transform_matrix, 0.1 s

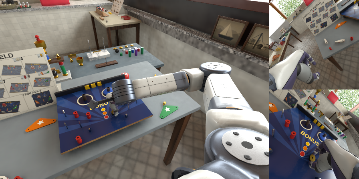R 488 -238 860, 0 0 -100, 98 -22 0, 10, tips 15 28 124, 15 63 126, 7 45 63, -10 43 56, -22 42 51. L 377 438 1007, 0 0 -100, -99 11 0, 15, tips 16 -26 124, 15 -68 126, 6 -44 74, -10 -40 66, -21 -39 60. Base. Head -39 40. Camera 115 -54 1336, 59 -49 -65, -64 -77 0
right matrix: 0.219 0.976 0.004 0.488 0.976 -0.219 -0.002 -0.238 -0.001 0.005 -1.000 0.860; gripper: 0.010; thumb: 0.015 0.028 0.124; index: 0.015 0.063 0.126; middle: 0.007 0.045 0.063; ring: -0.010 0.043 0.056; little: -0.022 0.042 0.051
left matrix: -0.109 -0.994 0.003 0.377 -0.994 0.109 0.000 0.438 0.000 -0.003 -1.000 1.007; gripper: 0.015; thumb: 0.016 -0.026 0.124; index: 0.015 -0.068 0.126; middle: 0.006 -0.044 0.074; ring: -0.010 -0.040 0.066; little: -0.021 -0.039 0.060
base: 0.000 0.000 0.000
head: -0.689 0.704

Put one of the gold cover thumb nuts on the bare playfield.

right matrix: 0.218 0.976 0.001 0.488 0.976 -0.218 -0.002 -0.238 -0.001 0.002 -1.000 0.859; gripper: 0.000; thumb: 0.016 0.036 0.122; index: 0.016 0.056 0.124; ring: -0.010 0.044 0.056; little: -0.021 0.041 0.052
left matrix: -0.109 -0.994 0.003 0.378 -0.994 0.109 0.000 0.438 0.000 -0.003 -1.000 1.007; thumb: 0.015 -0.026 0.124; ring: -0.010 -0.040 0.065
